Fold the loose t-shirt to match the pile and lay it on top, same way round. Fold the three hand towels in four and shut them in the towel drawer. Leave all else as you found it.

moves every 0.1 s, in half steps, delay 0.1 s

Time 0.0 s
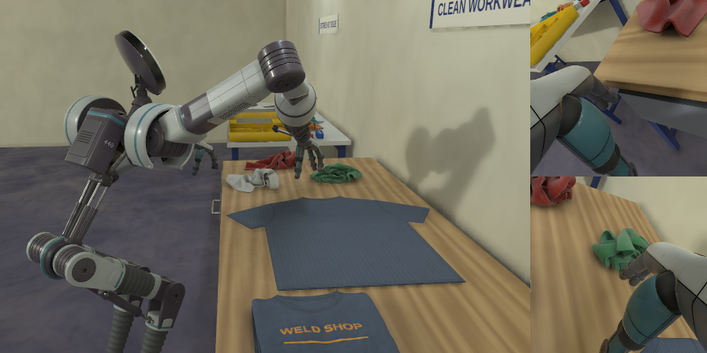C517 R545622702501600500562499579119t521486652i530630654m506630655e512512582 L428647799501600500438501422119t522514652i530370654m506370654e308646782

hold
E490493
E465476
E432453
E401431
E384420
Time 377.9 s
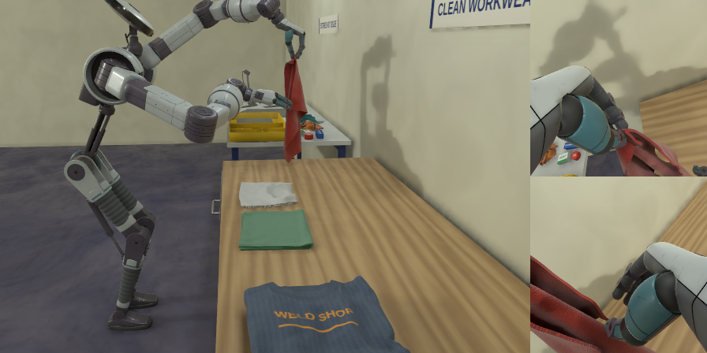C517 R527566789576541550555500417032t522532653i530584655m506585655e441570678 L538511805504600501405504468000t518451654i530432654m506433656e429462878

R527506521e512502522
R523506520e512502522
R520502516
R514502513
R507500505
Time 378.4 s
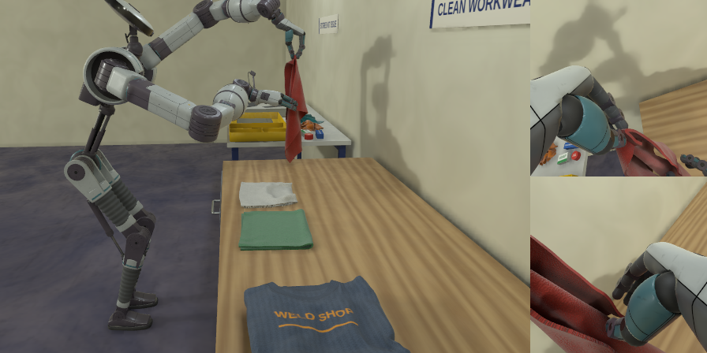C517 R534568794576541550555500417032t522532653i530584655m506585655e444570683 L538511805504600501405504468000t518451654i530432654m506433656e429462878

R502502502
hold
R500500500
hold
hold
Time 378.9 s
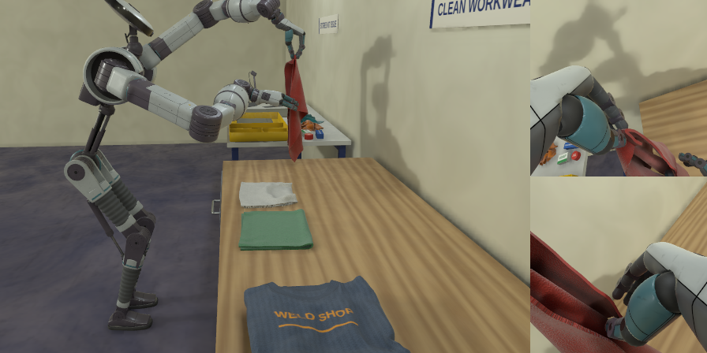C517 R534568794576541550555500417032t522532653i530584655m506585655e445571684 L537511805504600501405504468000t518451654i530432654m506433656e429462878

hold
hold
hold
hold
hold
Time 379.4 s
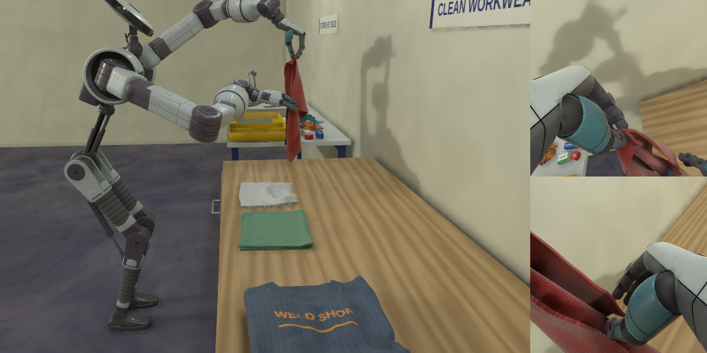C517 R534568794576541550555500417032t522532653i530584655m506585655e445571685 L537511805504600501405504468000t518451654i530432654m506433656e429462878

hold
hold
hold
hold
hold
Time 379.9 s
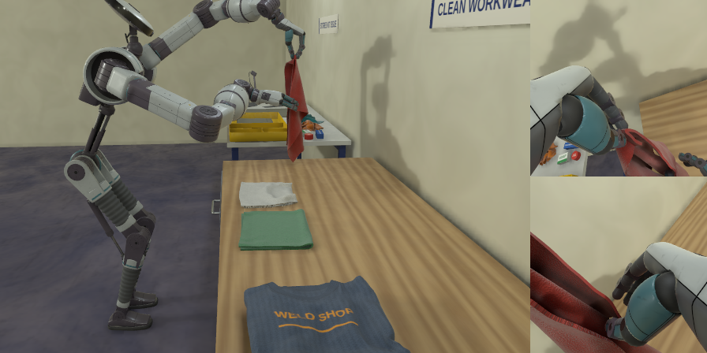C517 R534568794576541550555500417032t522532653i530584655m506585655e445571685 L537511805504600501405504468000t518451654i530432654m506433656e429462878

hold
hold
hold
hold
hold
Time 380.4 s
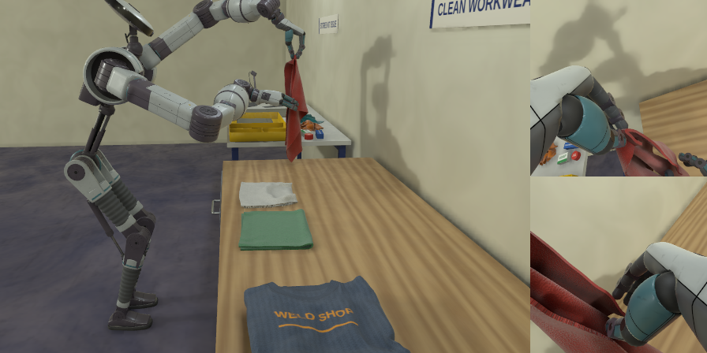C517 R534568794576541550555500417032t522532653i530584655m506585655e445571684 L537511805504600501405504468000t518451654i530432654m506433656e429462878

hold
hold
hold
hold
Rt500503500i500496500m500497500
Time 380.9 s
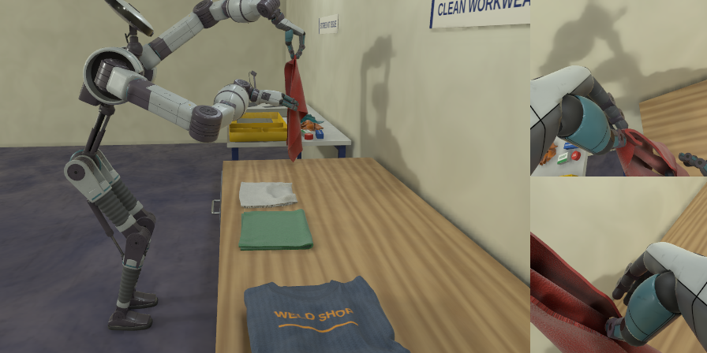C517 R534568794576541550555500417032t522532653i530584655m506585655e445571684 L537511805504600501405504468000t518451654i530432654m506433656e429462878

Rt500505500i500495500m500495500
Ri500494500m500495500
Rt500504500i500494500m500495500
Rt500504500i500494500m500495500
Ri500494500m500495500
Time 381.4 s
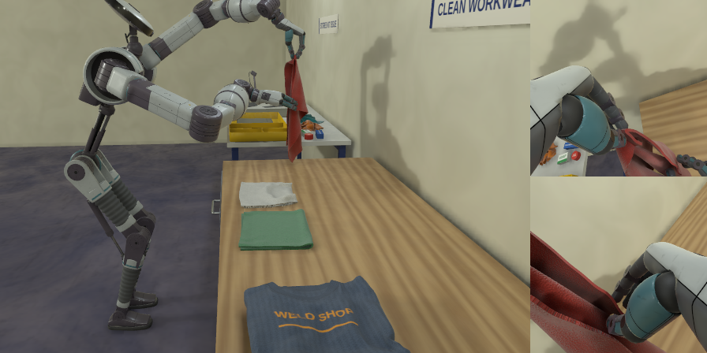C517 R534568794576541550555500417019t522538653i530577655m506578655e445571684 L537511805504600501405504468000t518451654i530432654m506433656e429462878

Rt499504500i500494500m500495500
Rt499504500i500494500m500495500
Rt500504500i500494500m500494500
Rt500504500i500494500m500494500
Rt500504500i500493500m500494500
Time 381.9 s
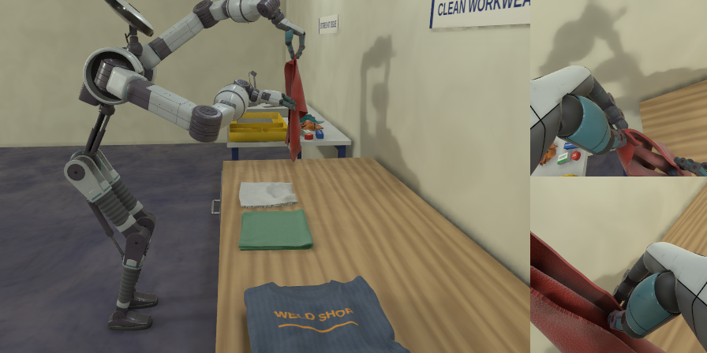C517 R534568794576541550555500417005t521544653i530568655m506570655e445571684 L537511805504600501405504468000t518451654i530432654m506433656e429462878

Rt500505500i500493499m500494500
Rt500506500m500494500
Rt500505500i500496499
Rt501512496i499490496m500496498
Rt502523492i499483494m500493496
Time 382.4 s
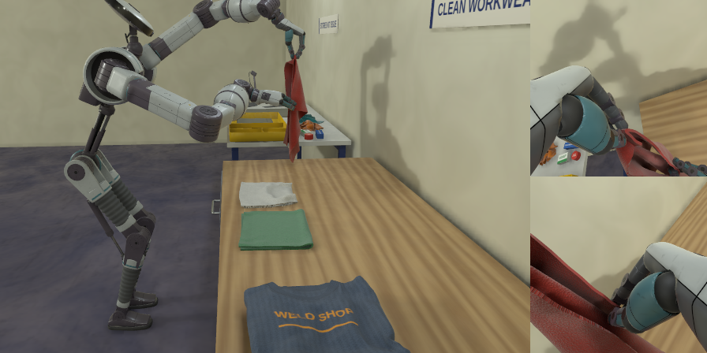C517 R534568794576541550555500417000t521545655i530565656m506562655e445571684 L537511805504600501405504468000t518451654i530432654m506433656e429462878

Rt503531488i499478491m501490495
hold
hold
hold
hold
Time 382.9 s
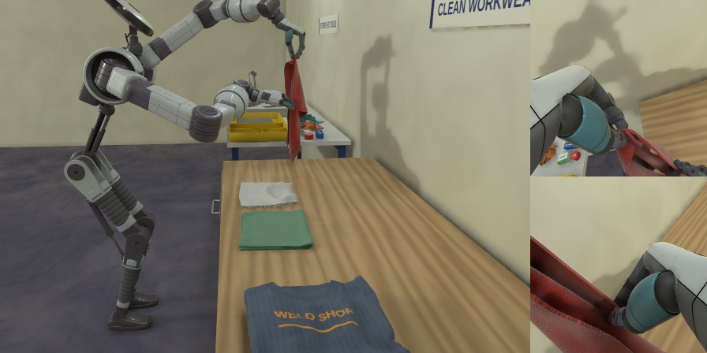C517 R534568794576541550555500417000t520546654i525564655m506560654e445571684 L537511805504600501405504468000t518451654i530432654m506433656e429462878

hold
hold
hold
hold
hold
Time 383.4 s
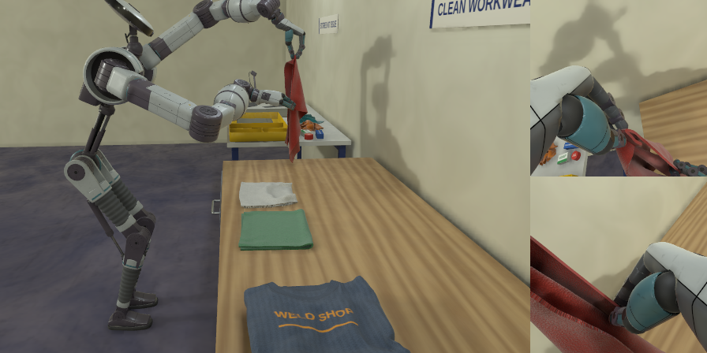C517 R534568794576541550555500417000t520546654i525564655m506560654e445571685 L537511805504600501405504468000t518451654i530432654m506433656e429462878

hold
hold
hold
hold
hold
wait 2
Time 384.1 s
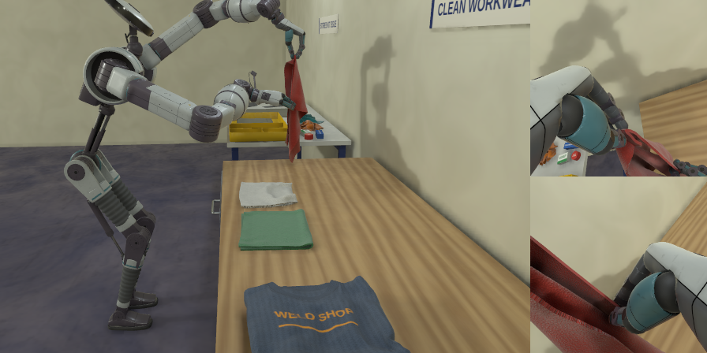C517 R534568794576541550555500417000t520546654i526564655m506560654e445571685 L537511805504600501405504468000t518451654i530432654m506433656e429462878

hold
R498498498498498502500 L498500502500504500500
R497494493496496501500 L496500501500506500500
R494490489494494501500 L493498503500510500500
R492488488491494503500 L492498501500512500500
R492486486489492502500 L489500502500516502500
R493482484489492502500 L487502502500518502500
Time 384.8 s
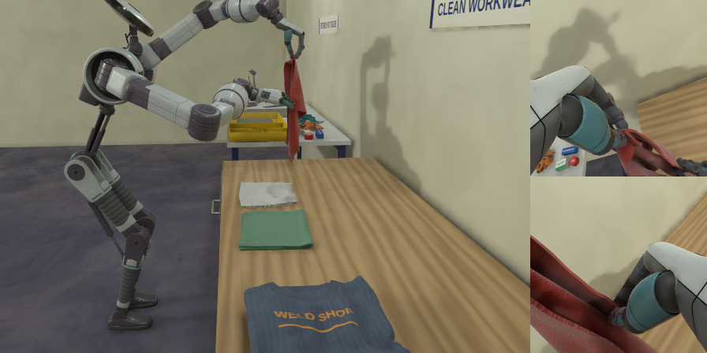C517 R533566792574544551558497419000t520546654i526564655m506560654e444569681 L536511805504600501403504474000t518451654i530432654m506433656e428463881

R491482480487490504500e495470471 L489500504500520500500e489504527
R489480482487490506500e493466468 L487500502500520500500
R488478478485488505500e492464466 L485498504500522500500
R488476478483488505500e490464466 L483498503498524500500
R486478477483488505500e488466465 L483502505498526500500
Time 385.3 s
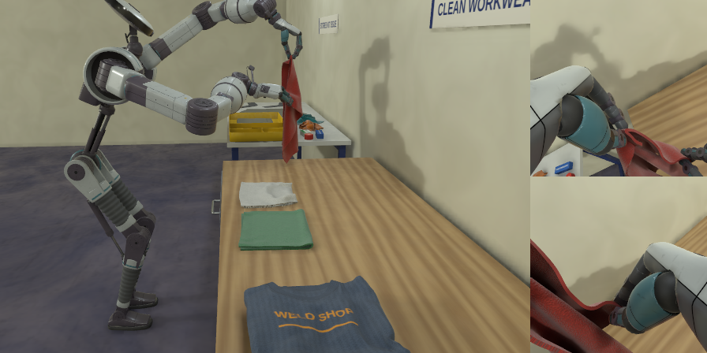C517 R530562788568552552565490425000t520546654i526564655m506560654e442561674 L533511806504600501400504492000t518451654i530432655m506433656e426464888

R488474478483486505500 L485500505498528500500
R488476478483486505500 L485500505500528502500
R488474478483486505500 L485500504500526502500
R488472476483488505500 L483498503500526502500
R486472475483488505500 L483500505500526500500
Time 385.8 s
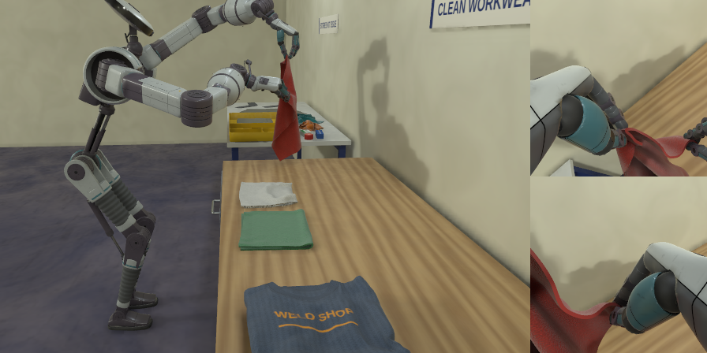C517 R527556782560563550574482435000t520546654i526564655m506560654e439553666 L529511807504600500401504516000t518451654i530432655m506433656e424469897

R486470477483486505500 L483500505498526500500
R485470479483486505500e486460473 L481500505498526500500
R485470479483488505500e488458476 L481500505500526502500
R485470479483488505500 L483500505500526502500
R488468478483486505500 L483500505500526502500e494518521
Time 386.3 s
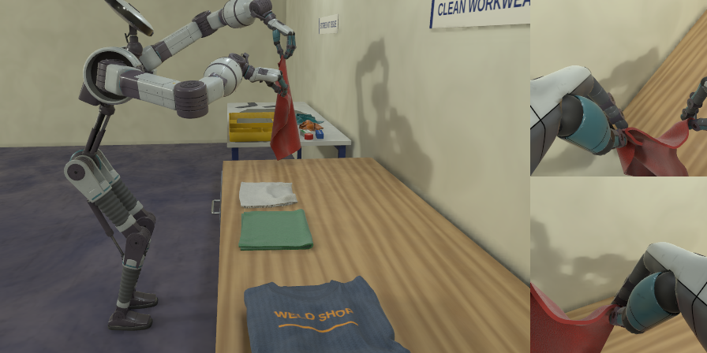C517 R522549776551573546581476447000t520546654i526564655m506560654e436543659 L524511808504600499408504539000t519451654i530432655m506433656e423474904

R488468478483486505500 L481500505500526500500e494518521
R485466479483488505500 L479500504500526500500e497520520
R483466481483488505500 L479500506498528502500e501524518
R485464483483486505500 L481500507498528502500
R487466483483486505500 L483500507500526502500
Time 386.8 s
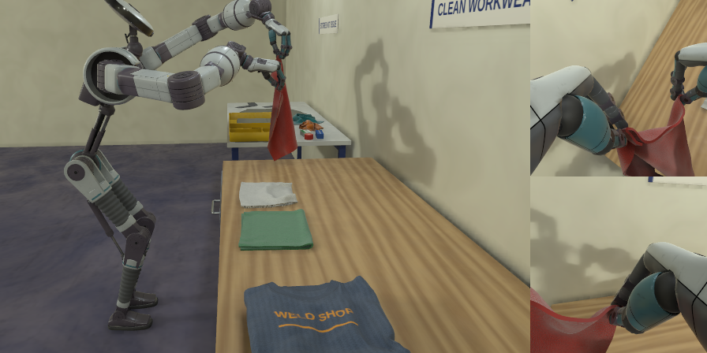C517 R518541770543581539587473460000t521546654i526564655m506560654e433535655 L519511809503600498420504560000t519451654i530432655m506433656e422480909

R487466483483488505500 L481502505500526502500
R487466483483488505500 L481498503500526500500
R488466486483488505500 L481500503500526500500
R488466488483486505500 L481498505500526502500
R488466490483486505500e496464497 L481500505500526502500e503514507
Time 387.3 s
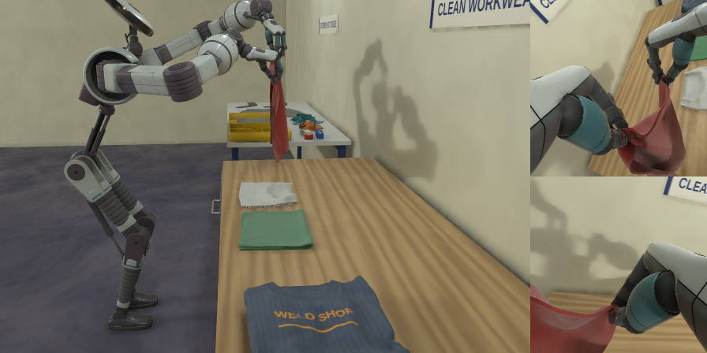C517 R514532766536588530592471475000t521546654i526564655m506560654e431528652 L514511810503600498436504577000t519451654i530432655m506433656e422486913

R487464492483488505500 L483500505500526502500e504512503
R487464492483488505500 L481500503500526502500e506514501
R487466492483488505500 L481500503500526502500
R489466494483486505500 L481500503500526500500
R489466494483486505500 L483500503500526500500
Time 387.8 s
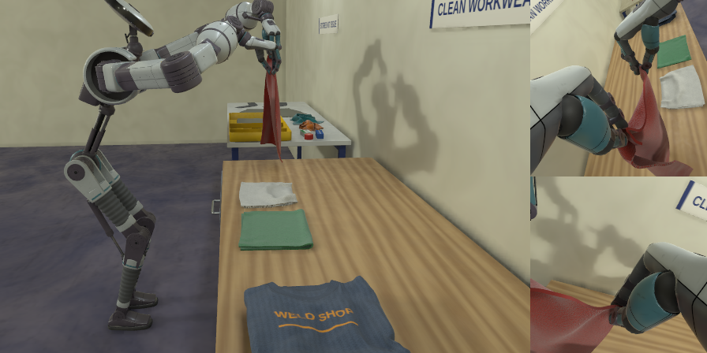C517 R511524763529594520596473490000t521546654i526564655m506560654e430519652 L509511811502600497456504589000t520451654i530432655m506433656e423490914

R491468494483488505500 L483500503500526502500
R491468494485490505500 L484500501500524502500
R490472496487490504500 L486500502500520502500
R490474496487492504500 L487500502500518500500e505504497
R492478497489492502500 L489500502500516500500e505504497
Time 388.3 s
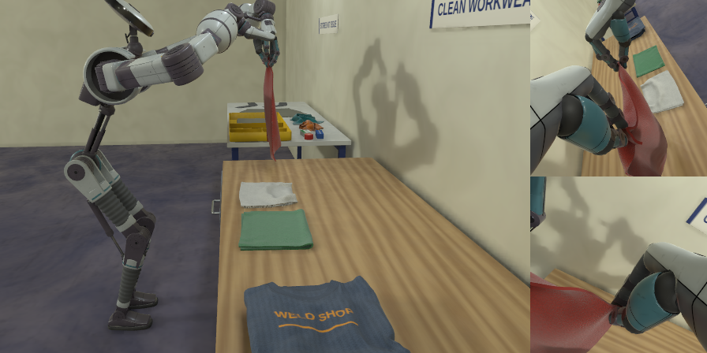C517 R508516761523597509597476504000t521546654i526564655m506560654e431513654 L505511812501600496476504597000t520451654i530431655m506434656e426494914

R494482497491494503500 L489500502500514500500e505504497
R496484497491494503500 L492502501500512502500e505506497
R496488499493496503500 L494500501500510502500e503500496
R498492500
L498500502502502500500
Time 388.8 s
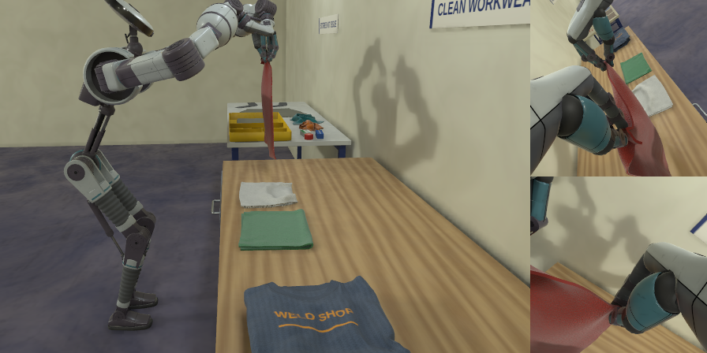C517 R506511760521598503597479511000t521546654i526564655m507560654e432510656 L502511812501600496488504599000t520451654i530431655m506434656e426495913

hold
hold
hold
hold
hold
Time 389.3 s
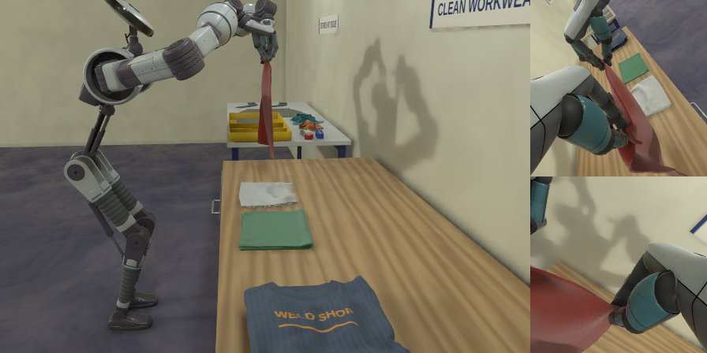C517 R506511760521598503597479511000t521546654i526564655m507560654e432509656 L502511813500600497489503599000t520451654i530431655m506434656e426495913

hold
hold
hold
hold
hold
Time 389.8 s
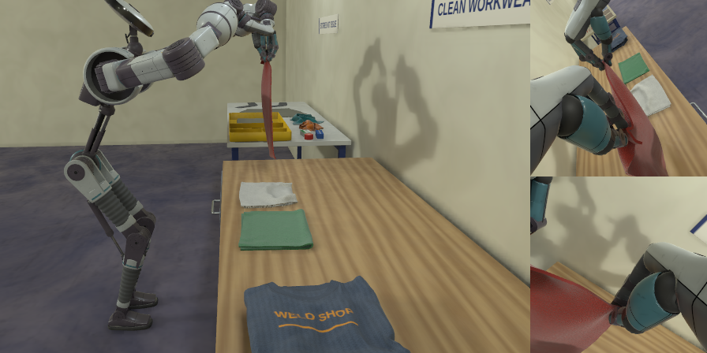C517 R506511760521598503597479511000t521546654i526564655m507560654e432509656 L502511813500600497489503599000t520451654i530431655m506434656e426495913

hold
hold
hold
hold
hold
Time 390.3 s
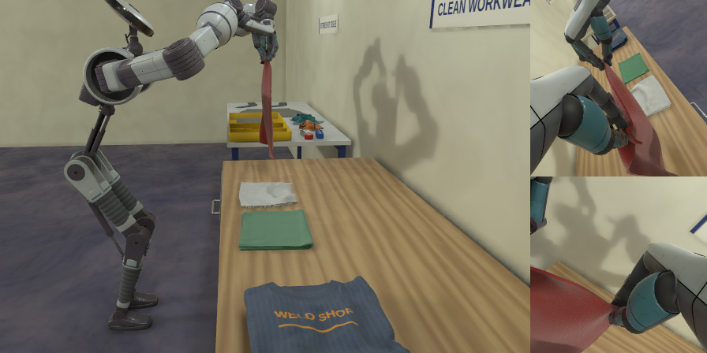C517 R506511760521598503597479511000t521546654i526564655m507560654e432509656 L502511813500600497489503599000t520451654i530431655m506434656e426495913

hold
hold
hold
hold
hold
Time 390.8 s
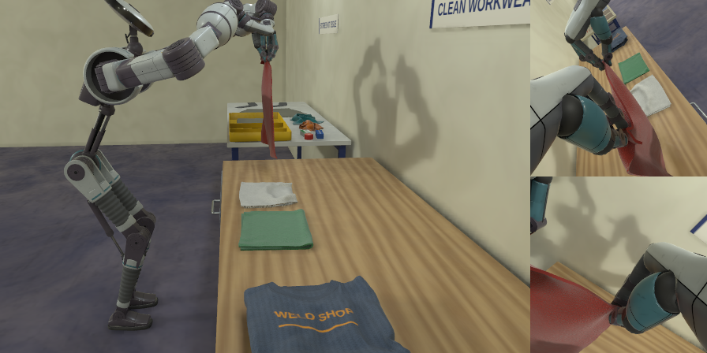C517 R506511760521598503597479511000t521546654i526564655m507560654e432509656 L502511813500600497488503599000t520451654i530431655m506434656e426495913

hold
hold
hold
hold
hold
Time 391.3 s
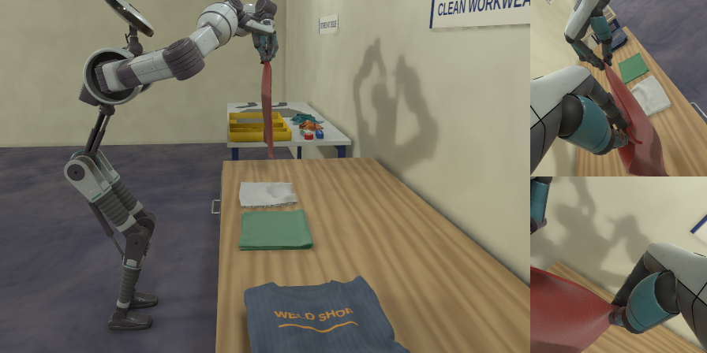C517 R506511760521598503597479511000t521546654i526564655m507560654e432509656 L502511813500600497488503599000t520451654i530431655m506434656e426495913

hold
hold
hold
hold
hold
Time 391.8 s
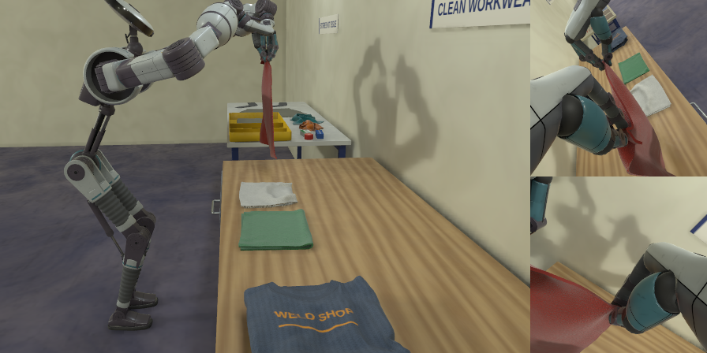C517 R506511760521598503597479511000t521546654i526564655m507560654e432509656 L502511813500600497488503599000t520451654i530431655m506434656e426495913

hold
hold
hold
hold
hold
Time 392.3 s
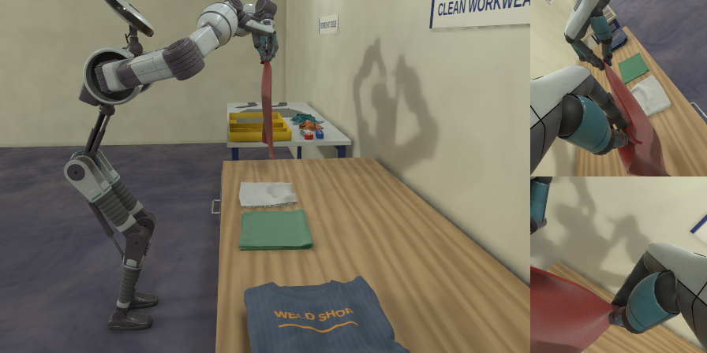C517 R506511760521598503597479511000t521546654i526564655m507560654e432509656 L502511813500600497488503599000t520451654i530431655m506434656e426495913

hold
hold
hold
hold
hold
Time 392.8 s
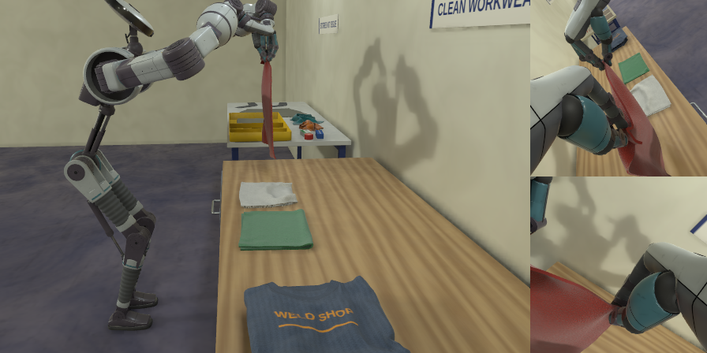C517 R506511760521598503597479511000t521546654i526564655m507560654e432509656 L502511813500600497488503599000t520451654i530431655m506434656e426495913

hold
hold
hold
R494502499 L494502499
R486504498 L486504498
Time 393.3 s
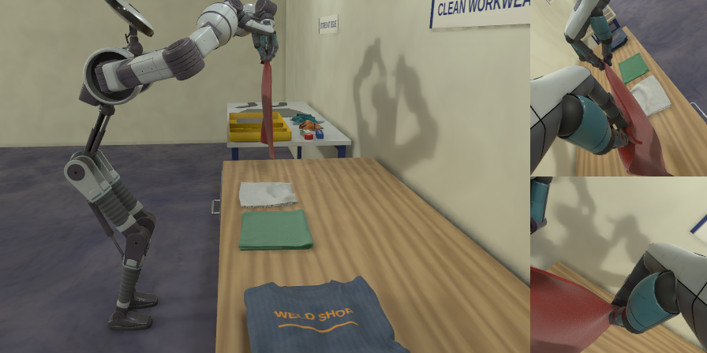C517 R506511760521598503597479511000t521546654i526564655m507560654e432509656 L502511813500600497488503599000t520451654i530431655m506434656e426495913

R480504499500500502500 L480504499
R478504498e493494495 L476504500
R474506499499500504500e491492492 L474506499
R472506499499502504500 L472508499
R470508499 L470508499
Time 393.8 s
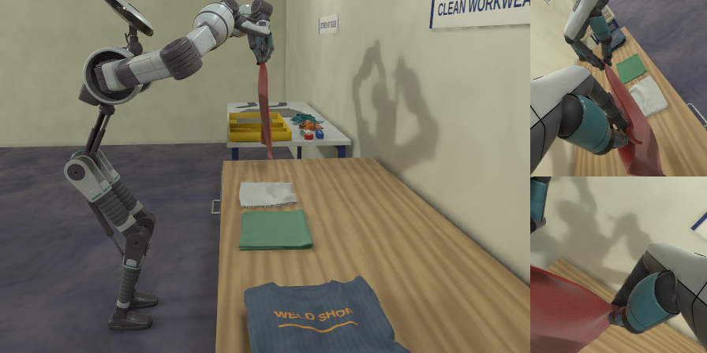C517 R500513760519598502598481510000t521546654i526564655m507560654e430509654 L496512812501600497488503599000t520451654i530431655m506434656e424495916

R466510496499502504500 L466508498
R464510496499502504500 L462510497
R460510497499502506500 L458510499
R456510496499502506500 L454510498
R454512498499502506500 L452510498498502500500e475500524
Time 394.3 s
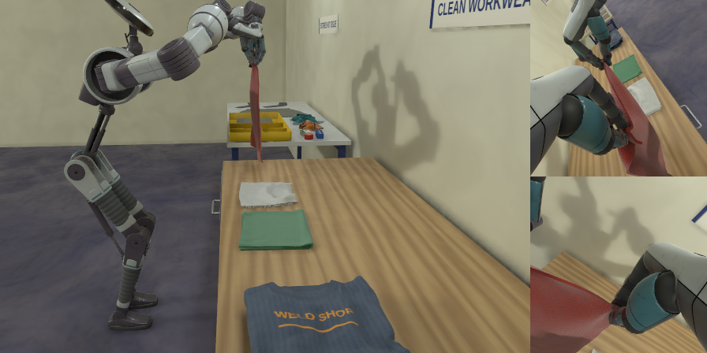C517 R491515759516599502598484508000t521546654i526564655m507560654e428509652 L487515812501600497488503599000t520451654i530431655m506434656e420497921

R450514495499502506500e488494490 L450512497
R450514495499504506500e488492490 L447512499
R448510495499504506500 L447514499
R448514497499502506500 L447516499
R450514497499502506500 L450514497500502502500
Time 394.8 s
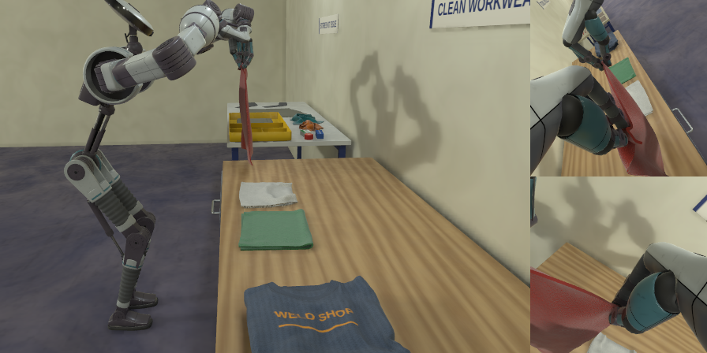C517 R478519758512599501599488506000t521546654i526564655m507560654e425509650 L473519811501600496489504599000t520451654i530431655m506434656e414497928

R450516495499502508500 L448514497
R450514495499504508500 L448514497
R452518496499504508500 L450516497e477500518
R464528498499502506500e491500492 L460526499
R480540499 L472536499
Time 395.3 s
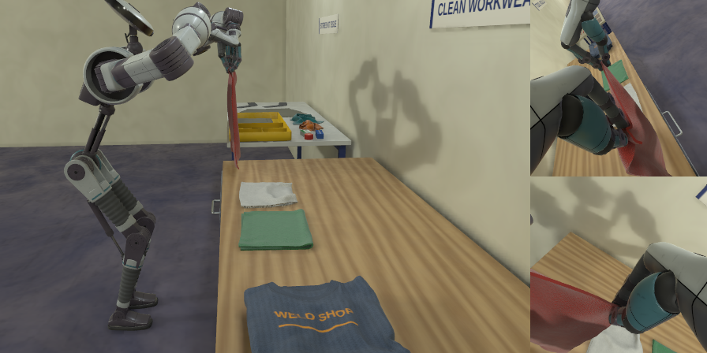C517 R465523757507600500600493503000t521546654i526564655m507560654e423509648 L460523811501600496490504599000t520451654i530431655m506434656e408499933

R504544499 L498544500
R526544501500500502500 L524544500
R540538501 L540542503
R546532502 L546534502
R548524502 L546526502e518510489
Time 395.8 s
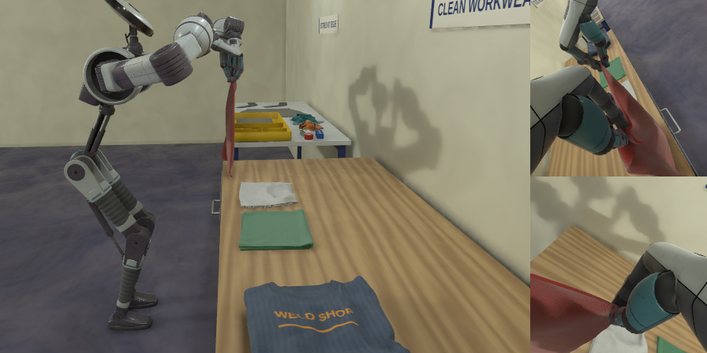C517 R469534757505600500600495503000t521546654i526564655m507560654e423513647 L463533811500600496490504599000t520451654i530431655m506434656e408504934

R549522500 L548520502e521504483
R549518500e507510505 L549518500e521504483
R551518501e507508505 L551520501e525508484
R553516501 L552518503e521506485
R552522503 L552522503
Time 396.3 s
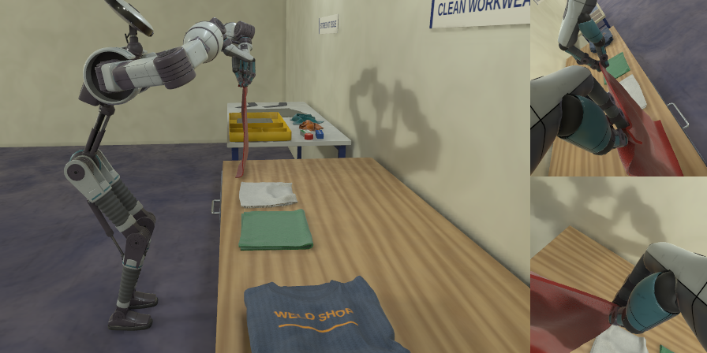C517 R482539757505600500600495503000t521546654i526564655m507560654e425517648 L476538811500600496490504599000t520451654i530431655m506434656e414506930

R550522503 L550520503
R548522502 L548522502
R547526500 L546526502
R545530500 L546530502
R544530502 L546530502e519510483
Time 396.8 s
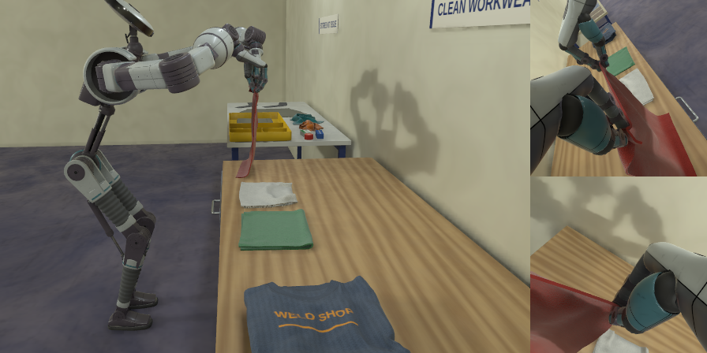C517 R495545758505600500600495503000t521546654i526564655m507560654e428521651 L489545812500600496490504599000t520451654i530431655m506434656e420510926

R544532502 L544532502e517508485
R544532502e507512505 L544532502
R542534501e507514505 L542534501
R542530501e508512510 L544532502
R542534501e509516508 L542534501
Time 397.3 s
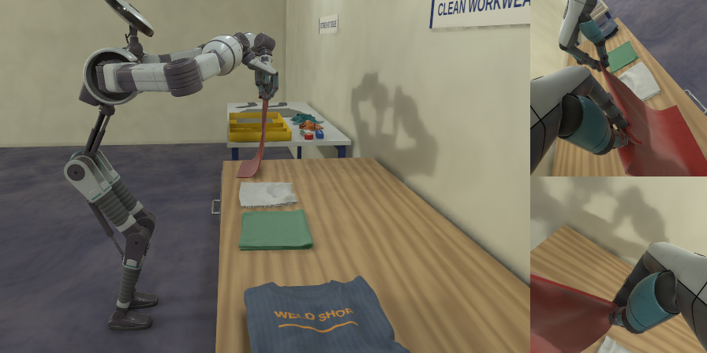C517 R506553758505600500600495503000t521546654i526564655m507560654e431524653 L501553812500600496490504599000t520451654i530431655m506434656e425513921

R542534501e510512512 L542534501
R542536501 L542536501
R542530503 L544532502
R540536501 L540536501
R540536501502500500500 L540536503
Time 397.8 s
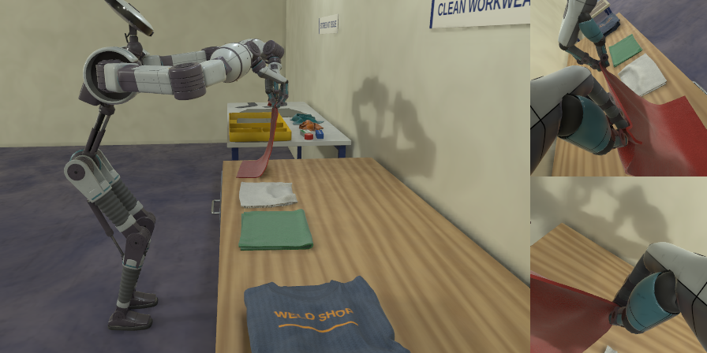C517 R517562759505600500600495503000t521546654i526564655m507560654e434528656 L512562812500600496490504599000t520451654i530431655m506434655e430518916

R538538501 L540536501
R538538501500500500500 L538538501
R540536501 L538538501e518514477
R538536503 L538536503
R536536502e510510512 L536534502
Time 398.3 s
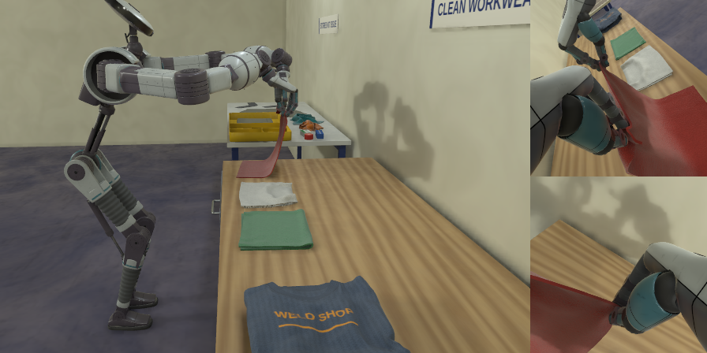C517 R528572759504600500600496503000t521546654i526564655m507560654e437533660 L522571812500600496490504599000t520451654i530431655m506434655e435524910

R535532500500500500500 L534534502
R532528502 L530532501
R528526501 L530526501
R526526501 L526526501
R524524500 L524524500
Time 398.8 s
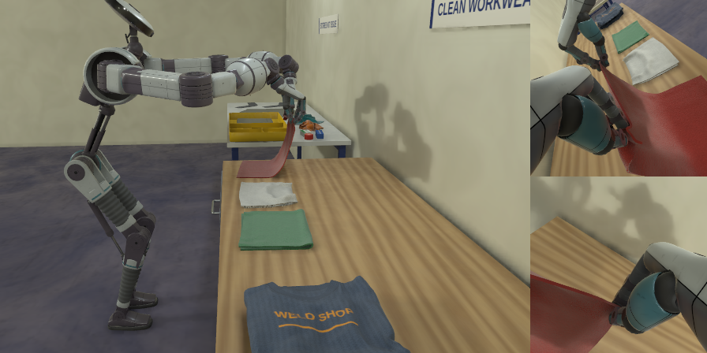C517 R536580759504600500600496503000t521546654i526564655m507560654e440536664 L531579813500600496490504599000t520451654i530431655m506434655e439528904

R522522500 L522522500e509504483
R518520501 L520518499
R516516499500500500500 L518516501
R514514500 L514514502
R514512500 L512512502
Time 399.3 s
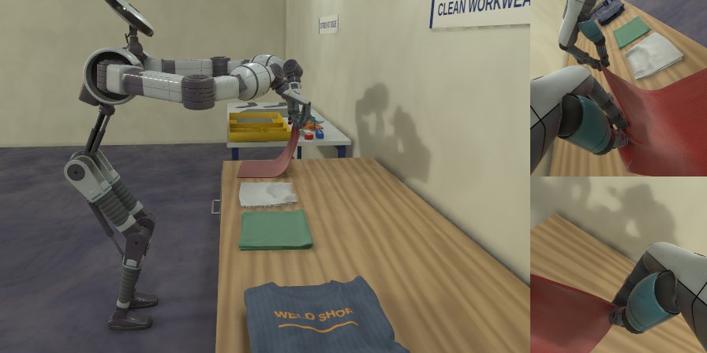C517 R541585759503600500600497503000t521546654i526564655m507560654e442539666 L536585813500600496490504599000t520451654i530431655m506434655e442531899

L508508501502500498500
hold
hold
L498498500
hold
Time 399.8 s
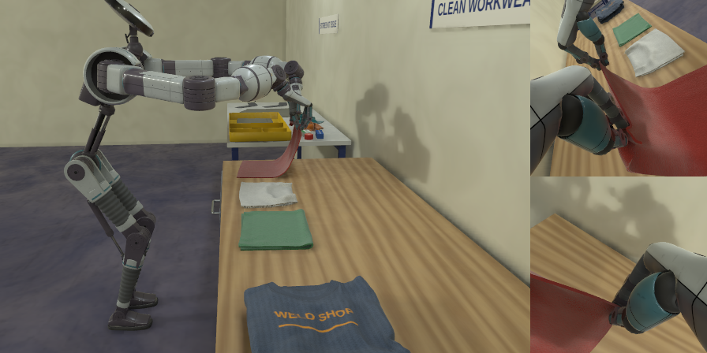C517 R543586759504600500600496503000t521546654i526564655m507560654e442540667 L538586813501600497490503599000t520451654i530431655m506434655e443532898

hold
hold
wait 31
R494502501 L494504499500502500500
R488504500500500498500 L488506500
R480508499501502496500 L484508499500504498500
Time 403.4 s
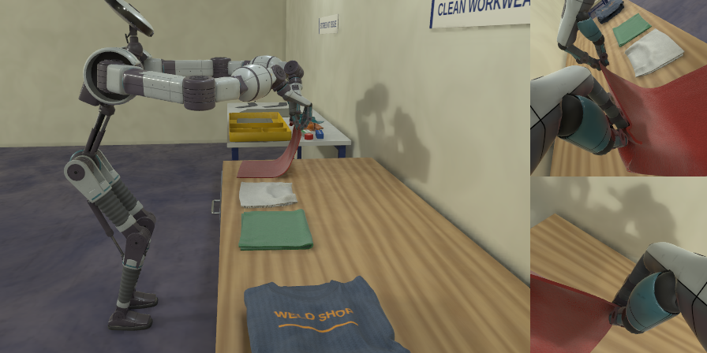C517 R542586759504600500600496503000t521546654i526564655m507560654e442540667 L537586813501600497490503599000t520451654i530431655m506434655e443532898

R476508498501502496500 L480508499
R472510497501502496500e487500483 L476512498500504498500
R470510497501502494500 L474514499500506498500
R465512500499502494500 L472516499499506496500
R460518499499502494500 L466520496499506496500
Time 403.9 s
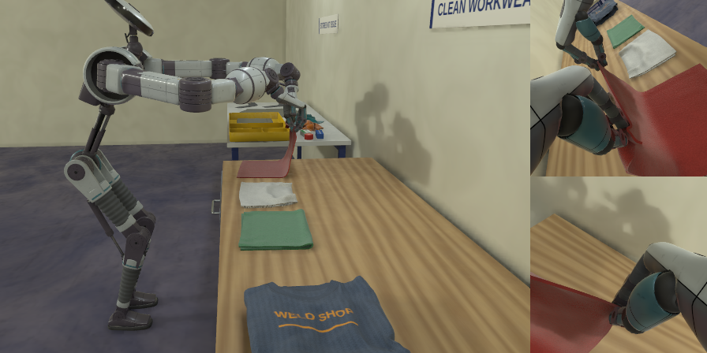C517 R536588759508600500600492501000t521546654i526564655m507560654e439541663 L532589813503600497494503600000t520451654i530431655m506434655e440533902

R458518499499502492500 L464520498501506496500e483504527
R458516497501502492500 L462518497501508496500e486502524
R456518496501502492500 L462520497501508496500e484506524
R456516496499502492500 L464520500500508498500e482510523
R455520500499502494500 L464524500500506498500e484510522
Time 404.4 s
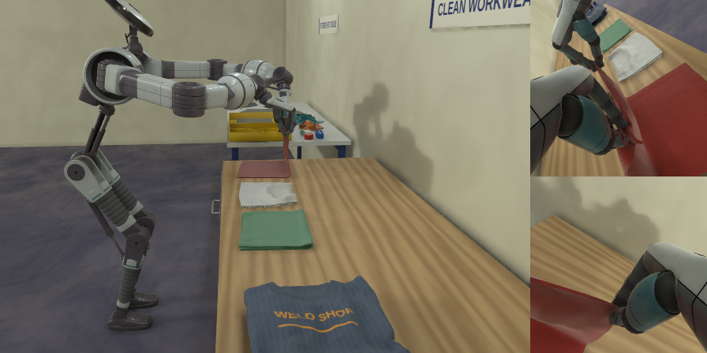C517 R526592758516599500599484499000t521546654i526564655m507560654e434544657 L523594812507600497500503600000t520451654i530431655m506434655e436535909

R457520501499502494500 L463526502498502498500e481510525
R459522501499502492500 L465524502499500496500
R459524501500500490500 L465524502
R460526499500500490500e482514485 L465526502500502498500
R460528499500500490500e484514487 L464528500500502498500
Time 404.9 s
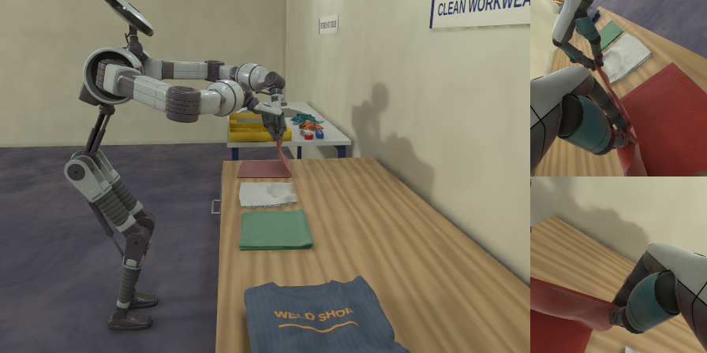C517 R515598759523597499597477498000t521546654i526564655m507560654e429548653 L514600812510599497502503600000t520451654i530431655m506434655e431537915

R461528501500500490500e486516489 L465526502501500496500
R461530503500500490500 L465528502
R461528501500500490500 L467524502501500496500
R461528501500500490500 L467526502
R463530502500500490500 L467526502499500496500e482504519
